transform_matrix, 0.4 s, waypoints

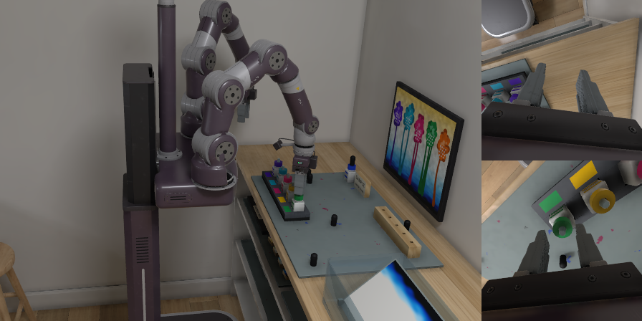R 363 -65 115, 0 0 -100, 44 90 0, 41. L 256 387 204, 0 0 -100, 45 89 0, 46. Base. Camera -152 -1610 898, 18 90 -40, 98 -18 4
right matrix: -0.900 0.437 -0.001 0.363 0.437 0.900 0.001 -0.065 0.001 0.001 -1.000 0.115; gripper: 0.041
left matrix: -0.892 0.453 0.001 0.256 0.453 0.892 0.001 0.387 -0.001 0.002 -1.000 0.204; gripper: 0.046
base: 0.000 0.000 0.000

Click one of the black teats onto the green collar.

right matrix: -1.000 0.007 0.001 0.465 0.007 1.000 0.001 -0.136 -0.001 0.001 -1.000 0.060
left matrix: -0.892 0.453 0.001 0.257 0.453 0.892 0.001 0.387 0.000 0.002 -1.000 0.204
